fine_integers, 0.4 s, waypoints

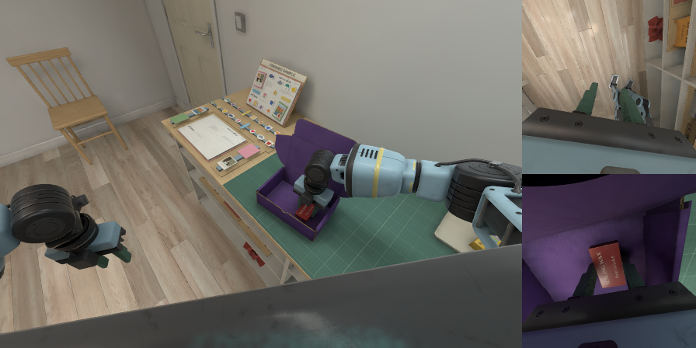R 465 -230 23, 0 1 -100, -75 -66 0, 44. L 335 298 137, 1 -1 -100, 8 -100 1, 40. Base. Camera 106 -12 630, 66 -10 -74, -16 -99 0
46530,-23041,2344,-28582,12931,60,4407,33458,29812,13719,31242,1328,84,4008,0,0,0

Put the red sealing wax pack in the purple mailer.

46453,-23118,2305,-28586,12931,68,3418,33441,29821,13700,31241,1330,79,4008,14,-9,7
